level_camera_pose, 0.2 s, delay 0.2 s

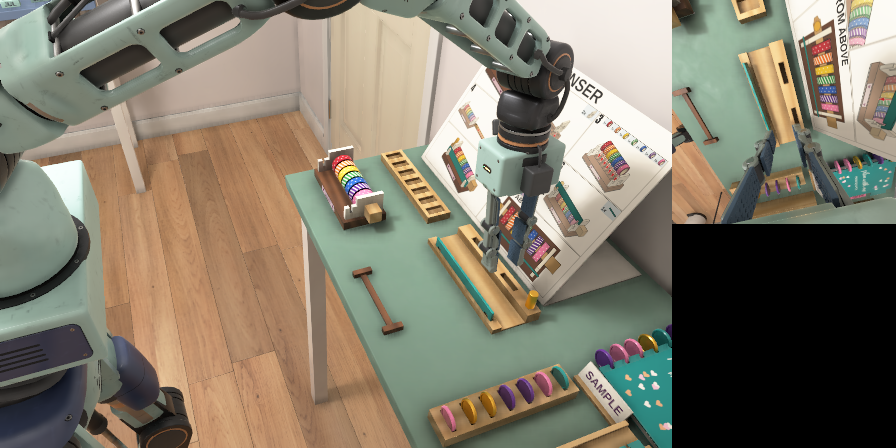R 248 579 573, 4 99 -14, 94 1 33, 32. Base. Camera 672, 0 67 74, 100 0 0
R562645393504599486594501533032 B500500500

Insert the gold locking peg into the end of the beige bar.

R572647386511594468594501533032
